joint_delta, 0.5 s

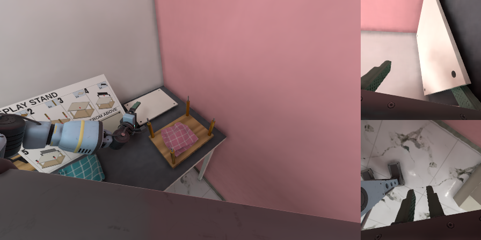R joints 31 47 -105 87 3 -38 99, 64 -316 502, 0 -1 -100, -1 -100 1, 22. L joints 88 50 -119 97 -34 -58 30, 598 311 868, 97 0 -22, -22 17 -96, 110. Torso joints 473. Base. Head 8 50. Camera 144 11 1389, 64 9 -77, 14 -99 0

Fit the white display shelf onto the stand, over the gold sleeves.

L499499502501505495497481 B500500500 E500500
